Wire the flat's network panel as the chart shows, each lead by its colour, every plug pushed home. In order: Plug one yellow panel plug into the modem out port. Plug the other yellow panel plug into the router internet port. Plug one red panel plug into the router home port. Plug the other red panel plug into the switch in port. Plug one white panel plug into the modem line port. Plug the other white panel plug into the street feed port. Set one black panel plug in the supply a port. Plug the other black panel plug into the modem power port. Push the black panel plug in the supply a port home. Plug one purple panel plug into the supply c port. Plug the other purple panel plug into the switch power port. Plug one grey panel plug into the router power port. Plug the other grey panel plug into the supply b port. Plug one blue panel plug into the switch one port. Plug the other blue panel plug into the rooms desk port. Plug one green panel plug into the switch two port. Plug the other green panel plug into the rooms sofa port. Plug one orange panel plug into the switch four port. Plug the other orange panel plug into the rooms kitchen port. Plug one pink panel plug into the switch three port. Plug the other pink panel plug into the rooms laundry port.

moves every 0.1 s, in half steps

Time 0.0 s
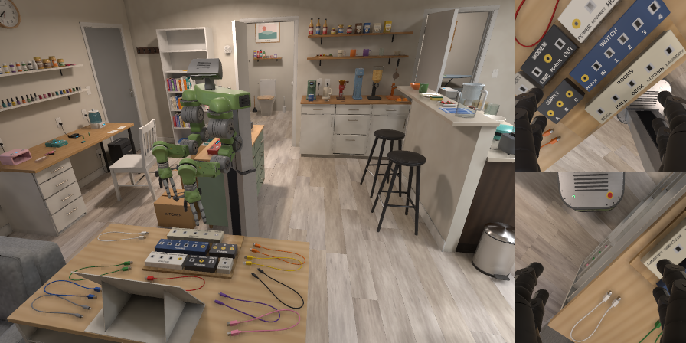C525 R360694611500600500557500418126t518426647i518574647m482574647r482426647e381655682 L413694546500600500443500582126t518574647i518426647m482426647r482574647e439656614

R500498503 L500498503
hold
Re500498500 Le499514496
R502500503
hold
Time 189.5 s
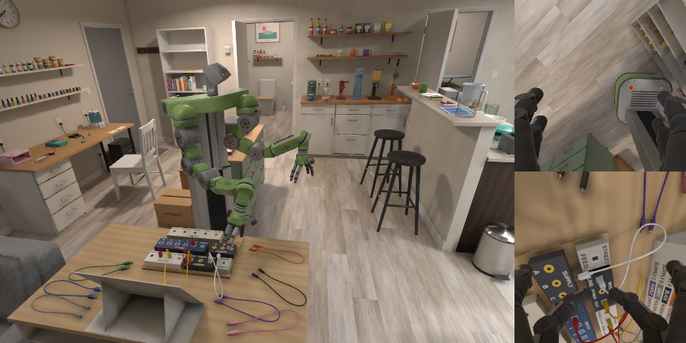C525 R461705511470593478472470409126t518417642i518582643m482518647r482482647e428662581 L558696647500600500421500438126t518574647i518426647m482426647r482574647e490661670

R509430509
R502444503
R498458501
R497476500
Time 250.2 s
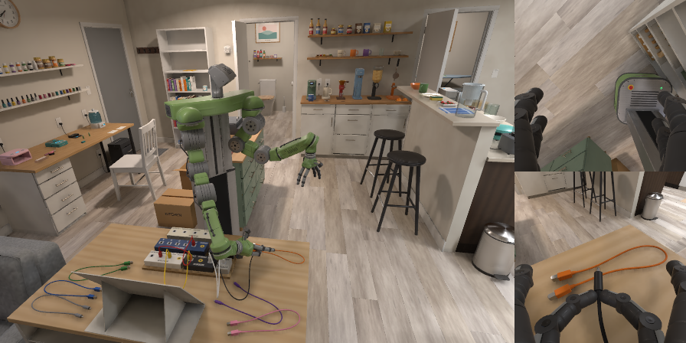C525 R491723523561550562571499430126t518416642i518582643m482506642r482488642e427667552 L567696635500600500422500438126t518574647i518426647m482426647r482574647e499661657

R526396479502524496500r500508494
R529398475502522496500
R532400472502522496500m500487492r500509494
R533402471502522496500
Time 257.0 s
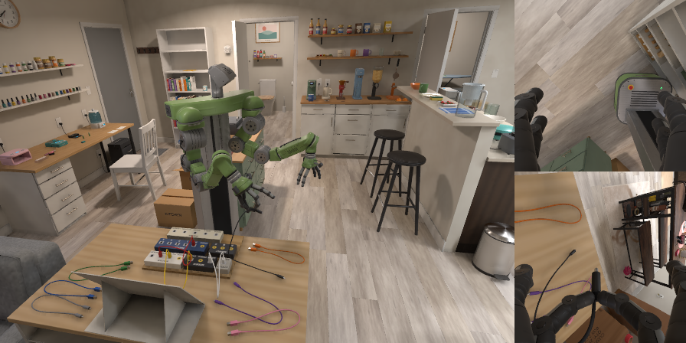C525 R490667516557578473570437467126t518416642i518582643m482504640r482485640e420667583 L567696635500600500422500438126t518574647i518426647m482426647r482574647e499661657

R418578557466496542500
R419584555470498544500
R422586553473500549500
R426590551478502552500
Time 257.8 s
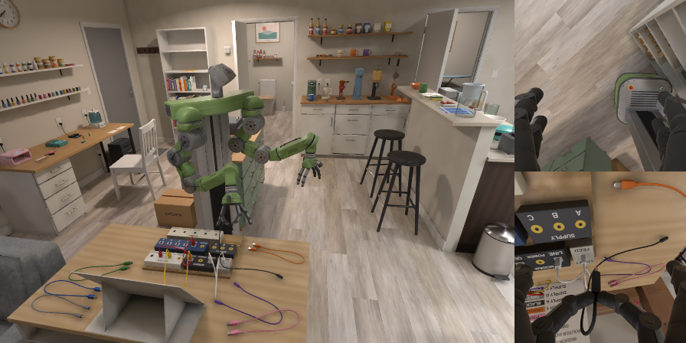C525 R459703535500583445598490484126t518416642i518582643m482504640r482485640e398681606 L567696635500600500422500438126t518574647i518426647m482426647r482574647e499661657

R479596515
R489584508500502503500
R495570503
R498550501
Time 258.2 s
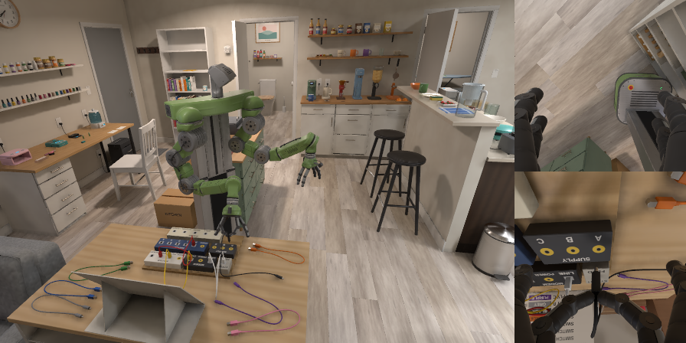C525 R456721537493582444599497483126t518416642i518582643m482504640r482485640e393684608 L567696635500600500422500438126t518574647i518426647m482426647r482574647e499661657

R498536501
R498518501
hold
hold
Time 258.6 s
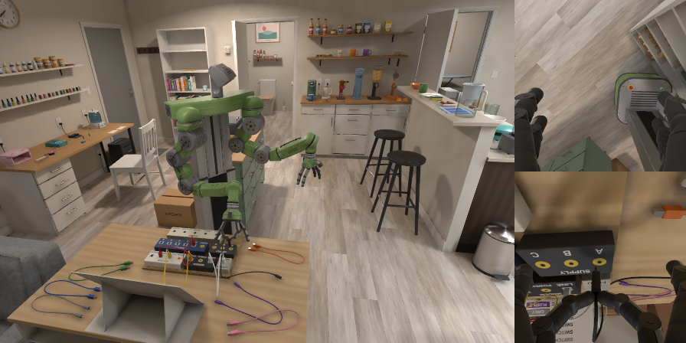C525 R456726537494582444599496483126t518416642i518582643m482504640r482485640e393684608 L567696635500600500422500438126t518574647i518426647m482426647r482574647e499661657

hold
hold
hold
R500500500498500501500
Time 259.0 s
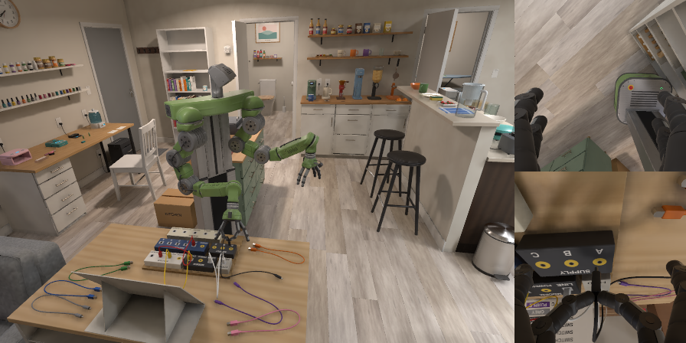C525 R456725537494582444599496483126t518416642i518582643m482504640r482485640e393684608 L567696635500600500422500438126t518574647i518426647m482426647r482574647e499661657

R501502502497500502500
R501502502495500503500
R500504500493500505500
R502504499491500504500
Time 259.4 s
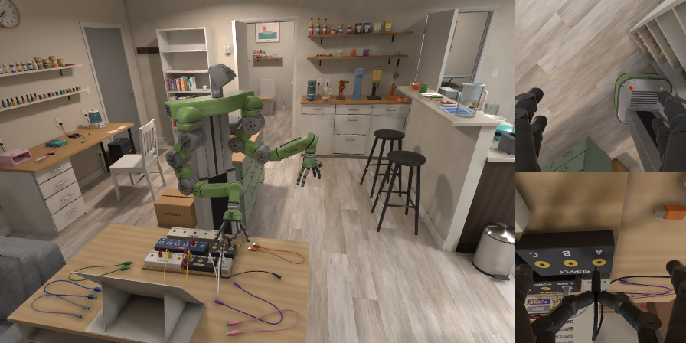C525 R456726537492580441599498484126t518416642i518582643m482504640r482485640e393685607 L567696635500600500422500438126t518574647i518426647m482426647r482574647e499661657

R503506500491500504500
R503506500491500504500
R503504500492500506500
R500504500
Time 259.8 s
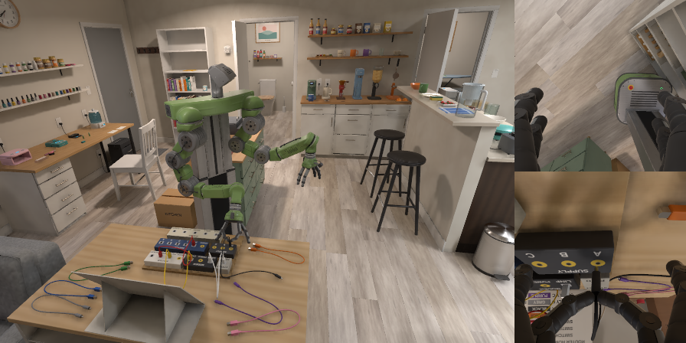C525 R457727536489576436599501484126t518416642i518582643m482504640r482485640e393685606 L567696635500600500422500438126t518574647i518426647m482426647r482574647e499661657

R498502501497500502500
hold
R500500500
hold
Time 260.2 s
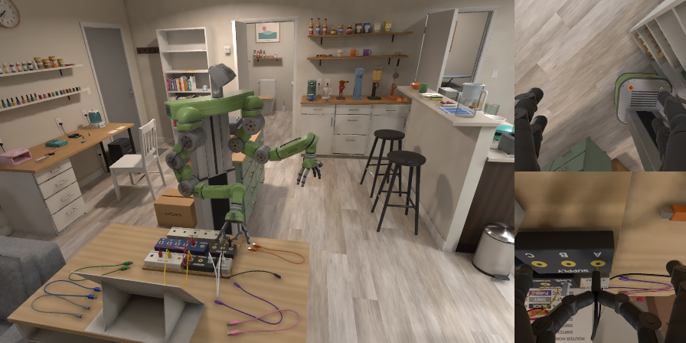C525 R457728536488575435599501484126t518416642i518582643m482504640r482485640e393686606 L567696635500600500422500438126t518574647i518426647m482426647r482574647e499661657

hold
hold
R501498502
R501502502
R500504500
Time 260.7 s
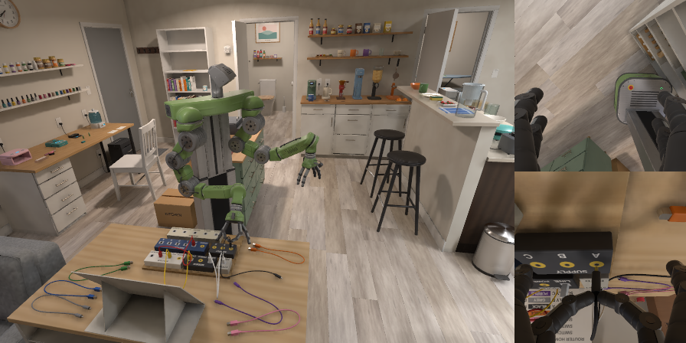C525 R457728536488575435599501484126t518416642i518582643m482504640r482485640e393686605 L567696635500600500422500438126t518574647i518426647m482426647r482574647e499661657

R498506501500500503500
R498506501
R498508501500500500500
R498508501
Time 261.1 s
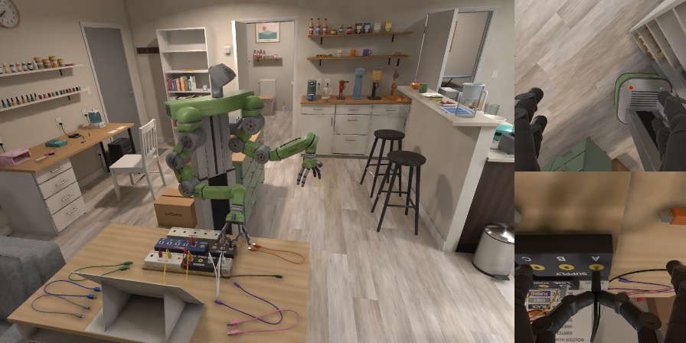C525 R458729536487575435599502483126t518416642i518582643m482504640r482485640e394686605 L567696635500600500422500438126t518574647i518426647m482426647r482574647e499661657

R498510501
R498510501
hold
Rm500488493
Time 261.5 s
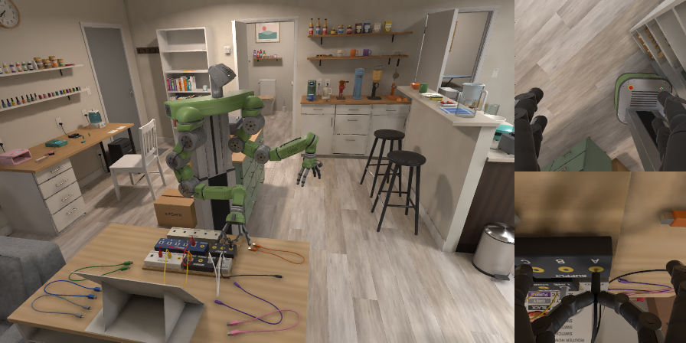C525 R458730537488575434599502483126t518416642i518582643m482503640r482485640e394686605 L567696635500600500422500438126t518574647i518426647m482426647r482574647e499661657

Rm500487491
hold
Rm500486490
R497510500
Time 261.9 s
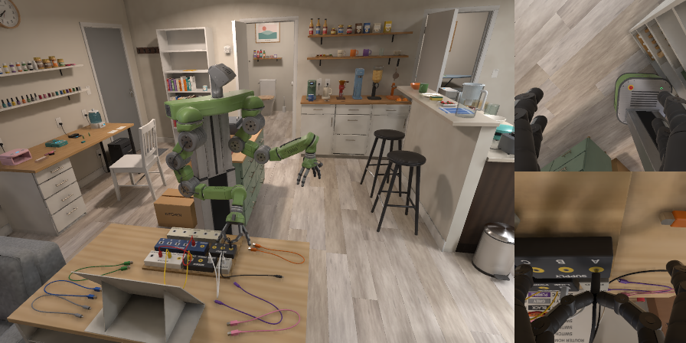C525 R458730537487575435599502483126t518416642i518582643m482503639r482484640e394686605 L567696635500600500422500438126t518574647i518426647m482426647r482574647e499661657

R498512501
R498516501
R498518501
R497520500
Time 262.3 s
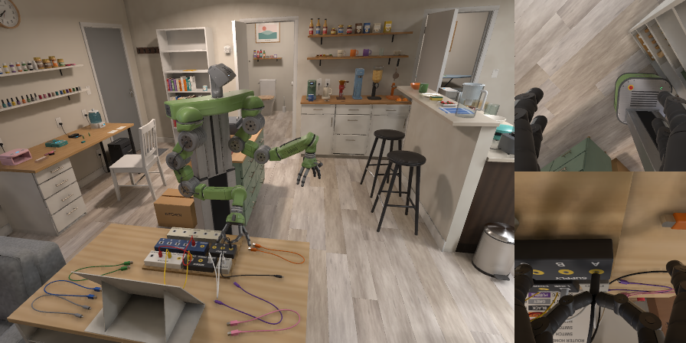C525 R458731537487574434599502483126t518416642i518582643m482502638r482482640e394686605 L567696636500600500422500438126t518574647i518426647m482426647r482574647e499661657

R497524500
R499526498
R499528498m500487491
R499530498m500487490
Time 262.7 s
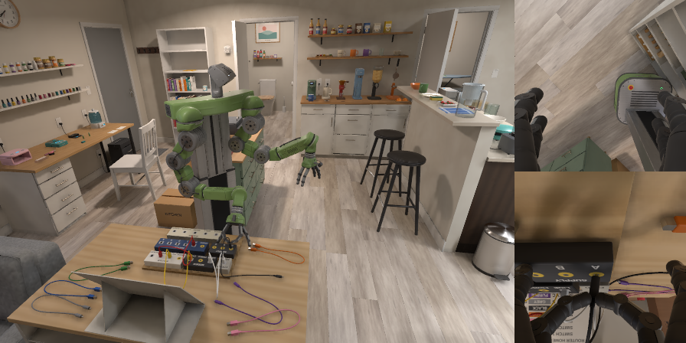C525 R458733537487574434599502483126t518415642i518582643m482501637r482482640e394686605 L567696636500600500422500438126t518574647i518426647m482426647r482574647e499661657

R498532497
Rt503498499m500491492r500510496
Rt506503502m500491493
Rt509509505
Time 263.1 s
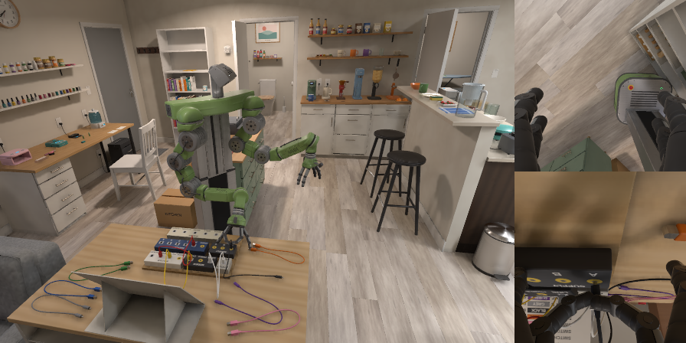C525 R458734537485575435598505483126t516411639i518582643m482496633r482485639e395687604 L567696636500600500422500437126t518574647i518426647m482426647r482574647e499661657

Rt511515508
Rt512520509
Rt511522510
Rt508521509
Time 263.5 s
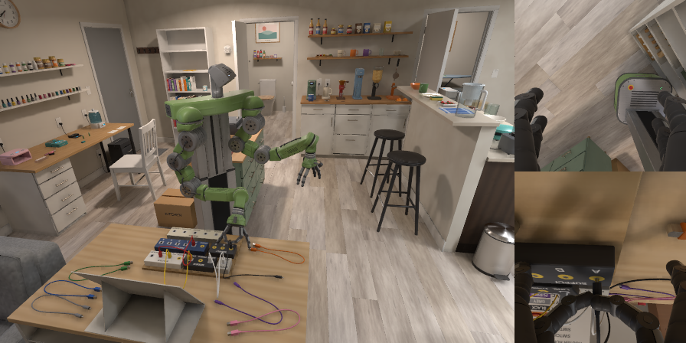C525 R458733537484575435598508484126t521415642i518582643m482496633r482485639e396687604 L567696636500600500422500438126t518574647i518426647m482426647r482574647e499661657

Rt505517508
R498516501t502511505
R498512504t500504502
R499506506t498497498
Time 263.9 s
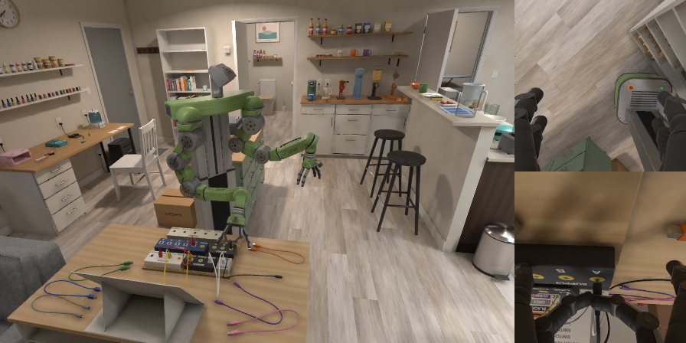C525 R458733537484575436598507484126t519415642i518582643m482496633r482485639e396687604 L567696635500600500422500438126t518574647i518426647m482426647r482574647e499661657

R499500506t498493495
R499500506t499491493
Rt501493494
Rt501499499
